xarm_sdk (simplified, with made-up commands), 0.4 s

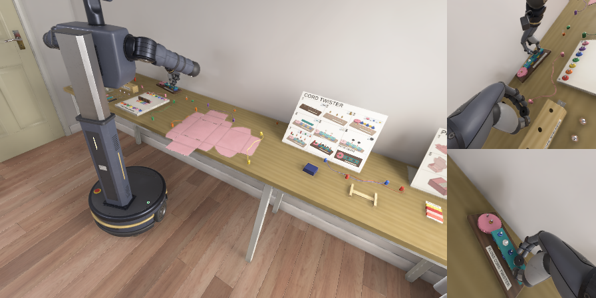R 615 -129 59, 0 0 -100, 100 -5 0, 29, tips 15 25 124, 23 69 126, 6 69 125, -10 41 63, -21 38 57. L 520 170 133, 1 0 -100, -70 71 -1, 19, tips 15 -30 125, 24 -63 125, 6 -64 126, -9 -41 62, -21 -39 57. Base. Camera -1022 -819 723, 80 12 -59, 20 -98 8
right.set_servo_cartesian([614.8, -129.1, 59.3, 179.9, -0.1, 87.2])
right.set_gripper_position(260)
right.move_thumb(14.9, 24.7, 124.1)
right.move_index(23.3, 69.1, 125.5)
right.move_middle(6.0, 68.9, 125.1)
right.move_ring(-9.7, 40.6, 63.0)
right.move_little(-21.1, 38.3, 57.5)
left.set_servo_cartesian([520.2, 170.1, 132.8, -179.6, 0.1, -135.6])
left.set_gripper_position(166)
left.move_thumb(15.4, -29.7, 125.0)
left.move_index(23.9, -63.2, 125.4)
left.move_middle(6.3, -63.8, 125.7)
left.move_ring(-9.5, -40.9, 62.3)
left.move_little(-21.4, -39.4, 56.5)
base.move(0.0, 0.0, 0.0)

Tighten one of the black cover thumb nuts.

right.set_servo_cartesian([615.1, -129.2, 59.1, 180.0, -0.2, 87.2])
right.set_gripper_position(32)
right.move_thumb(15.9, 37.1, 123.0)
right.move_index(23.3, 61.4, 124.7)
right.move_middle(6.0, 59.3, 123.8)
right.move_ring(-9.7, 39.7, 65.7)
right.move_little(-21.4, 39.5, 59.2)
left.set_servo_cartesian([520.2, 170.0, 132.7, -179.6, 0.1, -135.6])
left.set_gripper_position(35)
left.move_thumb(15.1, -33.1, 123.5)
left.move_index(23.5, -61.6, 124.4)
left.move_middle(6.3, -62.3, 125.2)
left.move_ring(-9.5, -41.0, 62.2)
left.move_little(-21.3, -39.4, 56.4)
